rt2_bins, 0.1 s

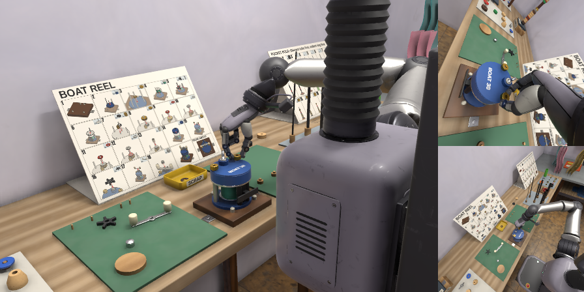R 399 -163 110, -1 -1 -100, 57 82 -1, 5, tips 11 26 104, 13 51 105, 5 37 53, -8 35 47. Base. Camera -158 409 429, 69 -64 -35, -69 -72 -5

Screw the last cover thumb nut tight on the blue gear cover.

0 128 128 128 129 128 88 255 128 128 128 128 128 128 128 129 127 128 128 128 128 128 128
